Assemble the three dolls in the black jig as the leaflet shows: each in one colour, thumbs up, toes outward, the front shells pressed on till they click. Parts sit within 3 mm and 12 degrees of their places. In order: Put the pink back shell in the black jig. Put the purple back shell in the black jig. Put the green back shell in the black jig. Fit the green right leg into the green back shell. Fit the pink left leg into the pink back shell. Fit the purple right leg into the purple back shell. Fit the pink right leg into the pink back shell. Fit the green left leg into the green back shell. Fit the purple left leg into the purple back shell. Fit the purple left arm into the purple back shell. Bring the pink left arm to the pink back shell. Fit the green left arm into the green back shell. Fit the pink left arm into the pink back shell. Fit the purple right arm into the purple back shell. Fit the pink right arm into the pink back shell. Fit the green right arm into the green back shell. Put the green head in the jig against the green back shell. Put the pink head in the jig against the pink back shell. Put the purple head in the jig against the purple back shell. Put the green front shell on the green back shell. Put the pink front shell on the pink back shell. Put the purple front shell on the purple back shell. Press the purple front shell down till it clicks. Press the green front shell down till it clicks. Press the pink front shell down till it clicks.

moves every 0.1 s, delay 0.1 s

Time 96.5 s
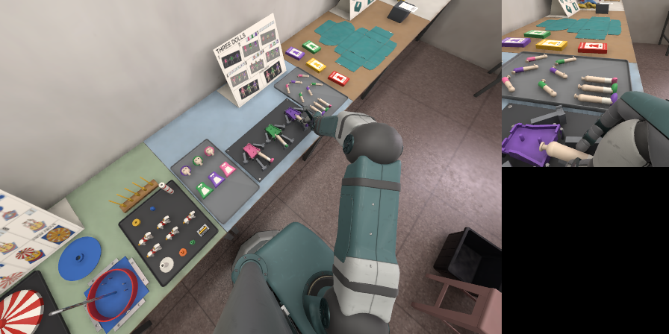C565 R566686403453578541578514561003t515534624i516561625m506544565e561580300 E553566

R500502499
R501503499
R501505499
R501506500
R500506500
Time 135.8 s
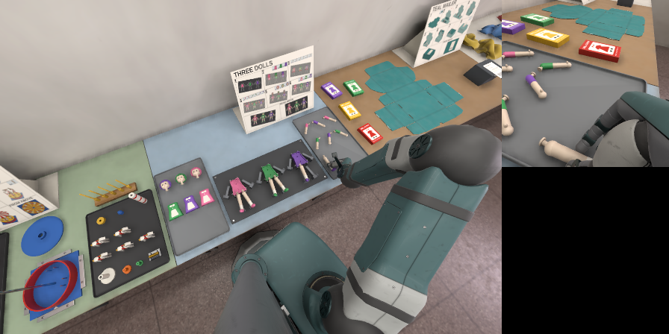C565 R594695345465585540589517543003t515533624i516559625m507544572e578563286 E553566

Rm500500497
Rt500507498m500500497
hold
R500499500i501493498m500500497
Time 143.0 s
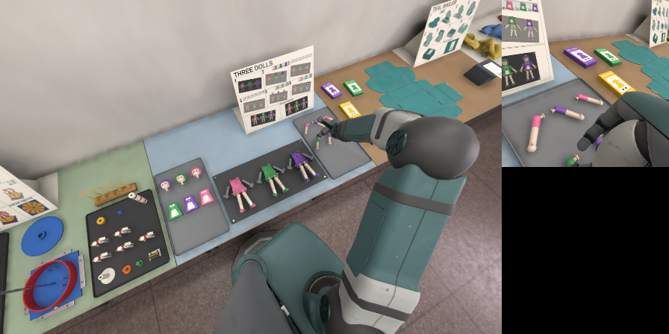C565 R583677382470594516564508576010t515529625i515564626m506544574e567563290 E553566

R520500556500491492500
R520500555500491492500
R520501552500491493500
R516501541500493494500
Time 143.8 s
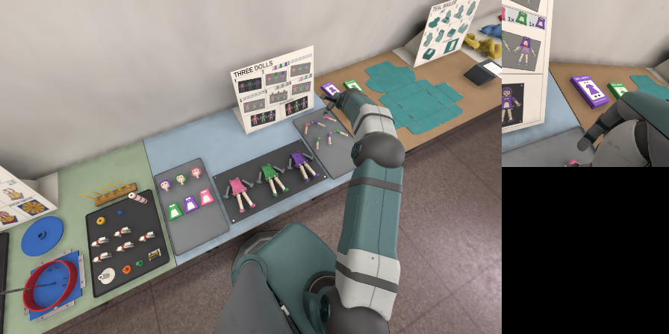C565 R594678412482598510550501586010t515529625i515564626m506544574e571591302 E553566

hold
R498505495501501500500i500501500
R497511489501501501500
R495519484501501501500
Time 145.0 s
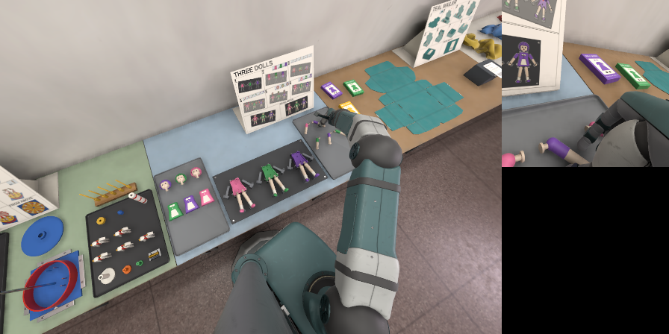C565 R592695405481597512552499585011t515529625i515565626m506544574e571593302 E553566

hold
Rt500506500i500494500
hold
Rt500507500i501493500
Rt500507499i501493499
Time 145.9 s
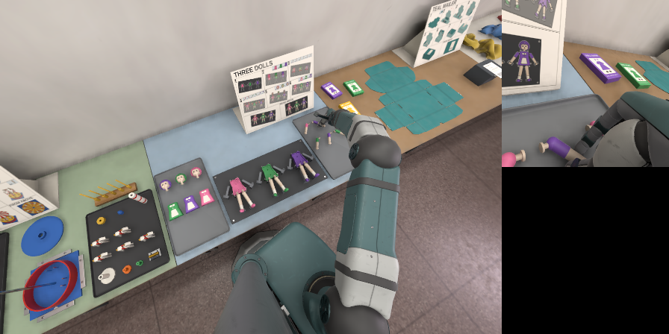C565 R592695405481597512552500585003t515533625i516558625m506544572e571594303 E553566

Rm500500497
R500497500m500500497
R500492500
R500482499t501507498i501493498m500500497
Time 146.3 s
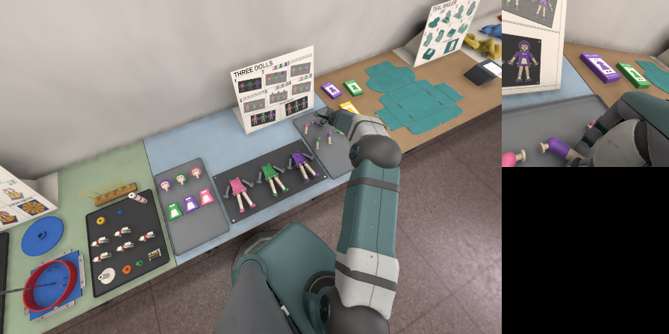C565 R592694405481597512552499585003t515534625i516559626m506544569e571592302 E553566

R500473496t501506498i501495498m500500497
R498468485m500500498
R496471473500500500500m500499500
R494477458500501500500m500500501
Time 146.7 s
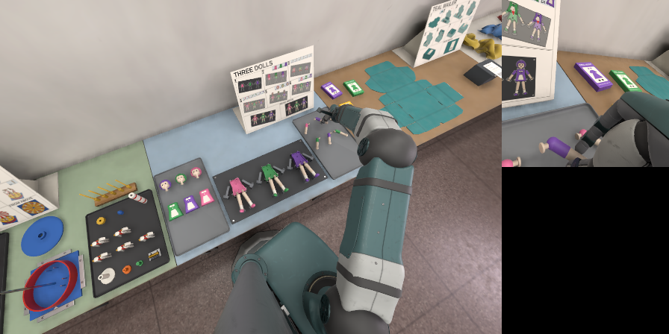C565 R591683399481597513552499585003t515534625i516559626m506544567e571579298 E553566

R493483448
R492485443500501500500i501494498
R491486443t501507498i501493498
R490487444i501492498m500500499
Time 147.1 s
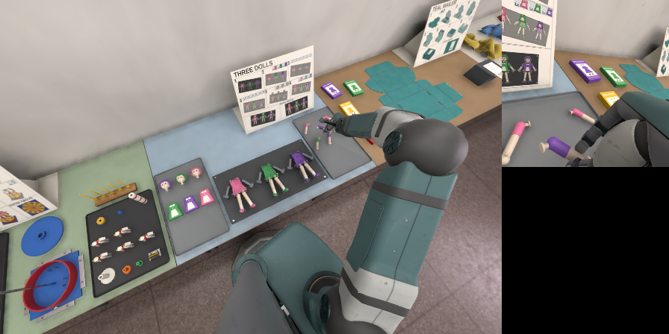C565 R588676377482597514554498584003t515534625i516559626m506544568e569560288 E553566

R491488447499500500500t501508498m500500498
R493490457
R495493470499500500500m500500498
R497497485
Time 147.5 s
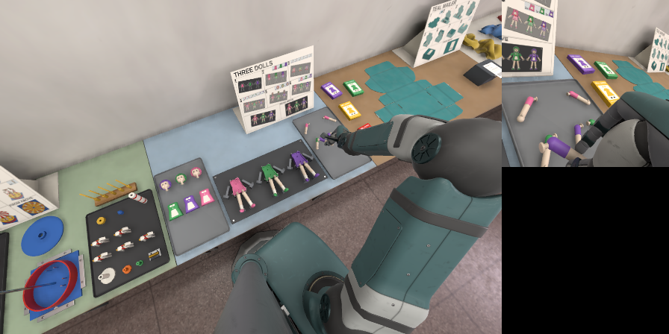C565 R585672360483597514554497584002t515534625i516559626m506544566e567550279 E553566

Rt501507498i501493498
R499500499500500500500t501505499i501495499m500500501
Rm500500502
hold
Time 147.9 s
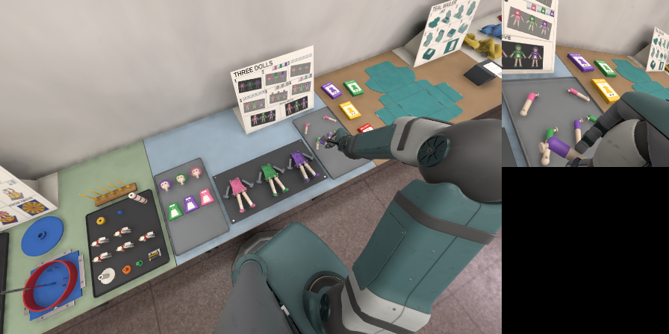C565 R585672358483597514554497584003t516534625i516559626m506544566e567549278 E553566

Ri500494498m500500502 B499500499
B492500489
B480500473
R500499499 B470501458
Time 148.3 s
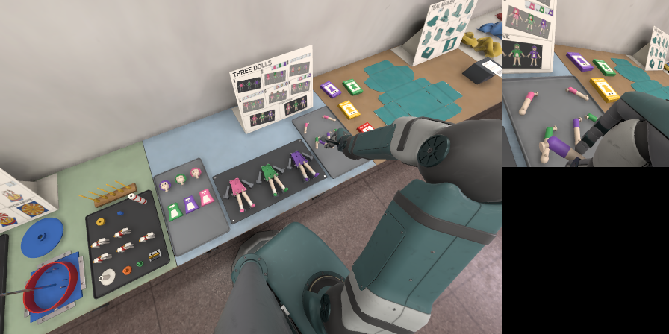C565 R585672358483597514554498584003t516534625i516559626m506544568e566549277 E553566

R500498498 B469501455
B478501467
hold
R500501502
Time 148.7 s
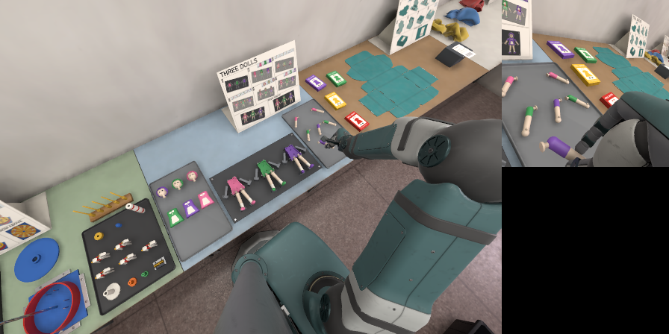C565 R585671358483597514554497584003t516534625i516559626m506544568e567549278 E553566

R500501501
hold
hold
hold
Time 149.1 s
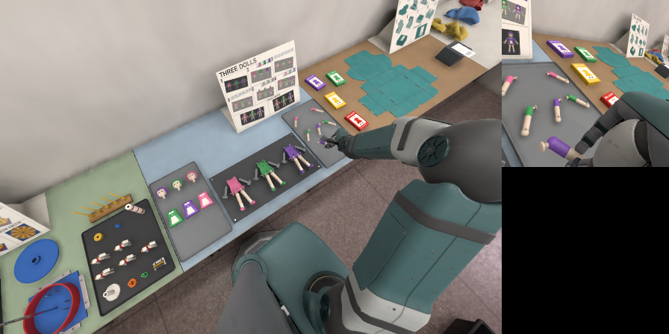C565 R585672358483597514554497584003t516534625i516559626m506544568e567549278 E553566

hold
R491502503501498500500
R481504506501496500500
R467508510502493499500
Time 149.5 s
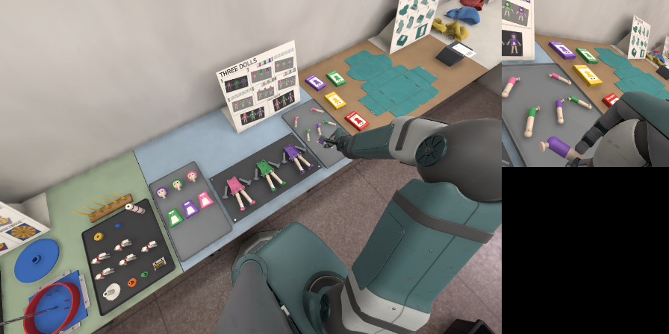C565 R581672360483597514552497585003t516534625i516559626m506544568e566550279 E553566

R457511512503491499500
R453513512504491500500
R457515510504492500500
R470519506503494500500
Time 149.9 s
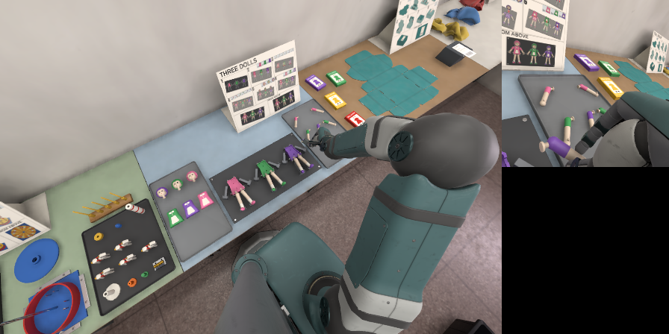C565 R567677364482597516543493590003t516534625i516559626m506544568e561552282 E553566

R484522502501497500500
R494520501
R498514501
R499507500
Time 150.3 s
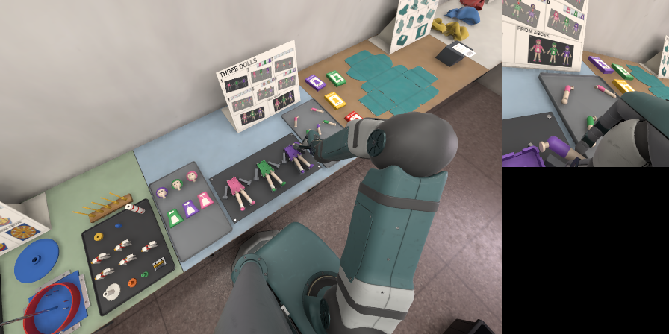C565 R560685365481597517539492592003t516534625i516559626m506544568e558559289 E553566

hold
hold
hold
R500502500498500500500
R500503500496500500500
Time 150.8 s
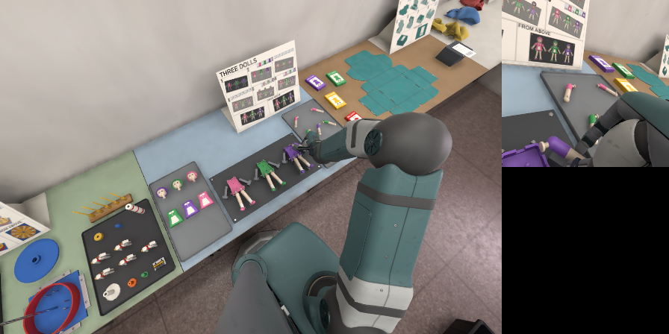C565 R560686365481597516539492592003t516534625i516559626m506544568e558560289 E553566

R500505501496500500500
R501506501496500500500
R501506500497500500500
R500503500
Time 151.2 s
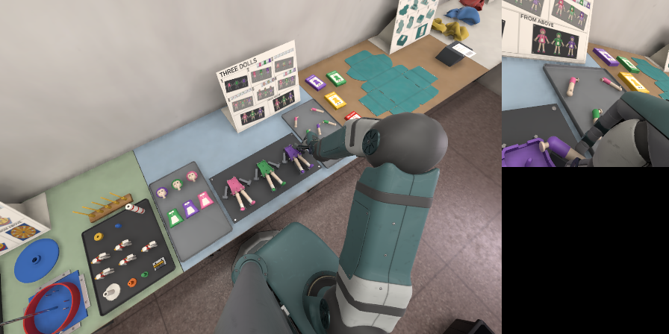C565 R560688365481597511539498592003t516534625i516559626m506544568e558561290 E553566

R500501500
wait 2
Rt500503499i500497499
Rt500499500i500499500
Rt500498500i500502500
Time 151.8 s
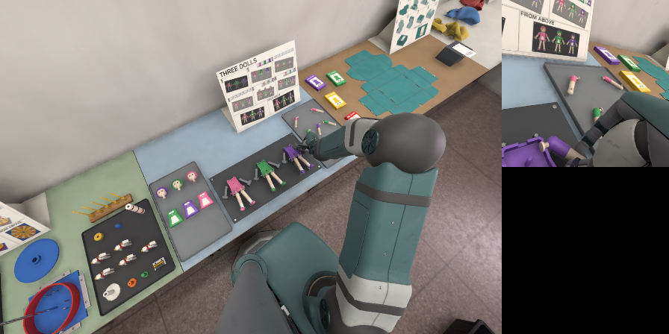C565 R560689365480598511539498592003t516533625i516559626m506544568e558561290 E553566

Rt500496500i499504500
Rt500496500i499504500
Rt500498500m500500501
Ri500501500m500499503
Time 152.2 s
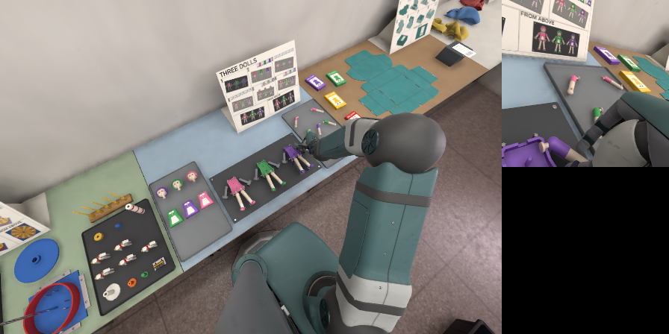C565 R560689365480598511539498592009t515529625i515563626m507544568e558561290 E553566

Rt500501500
Rm500499503
Rt500501499m500500502
R500499500i500500499m500500502
R500496500m500500502
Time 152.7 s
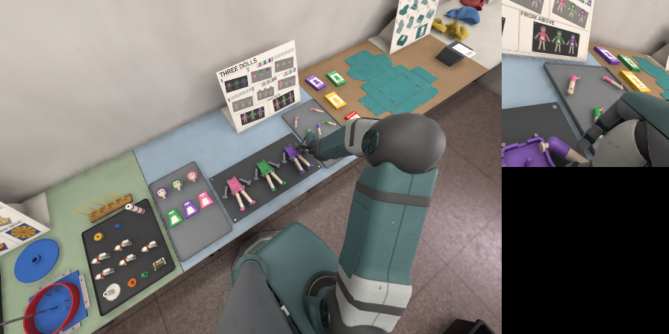C565 R560689365480598511539498592008t515530625i515563626m507543572e558561290 E553566

R500488500m500500502
R500479499
R506474501500501500500
R515476502500504501500
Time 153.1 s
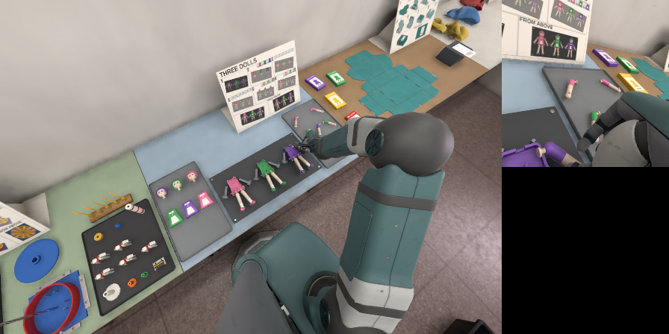C565 R561683365481597511539498592008t515530624i515563625m507543574e558556287 E553566

R527483504500508503500
R539493505500512504500
R542499505500512504500
R534502503500510503500
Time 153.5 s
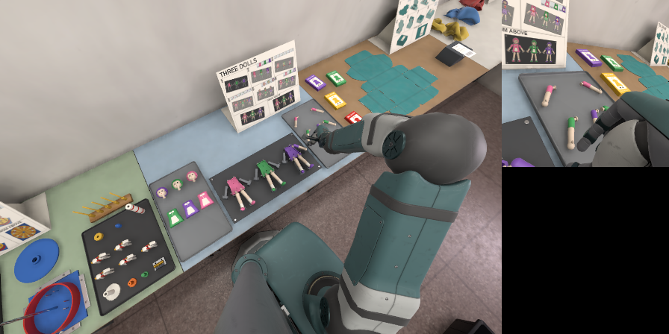C565 R572677367478597513550499587008t515530624i515563625m507543574e564555285 E553566

R522501501501506501500
hold
R504500500500501500500
hold
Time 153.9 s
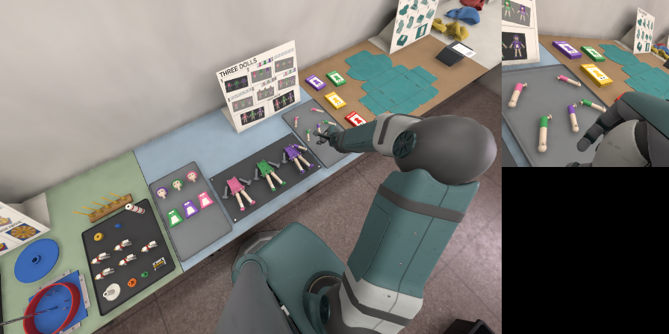C565 R580678368477596516556500583008t515530624i515563625m507543574e566556285 E553566

hold
hold
hold
hold
B506500502
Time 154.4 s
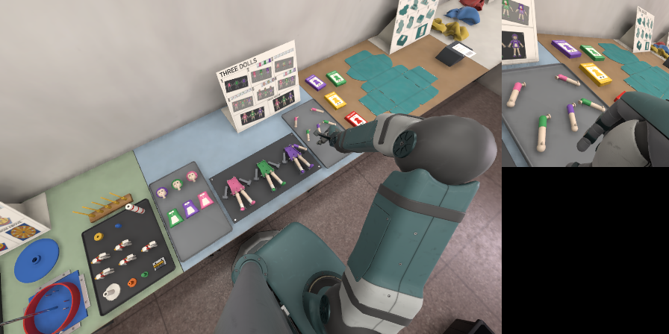C565 R580678368477596515557500582008t515530624i515563625m507543574e566556285 E553566

B517500506
B530500509
B541500510
B551500512
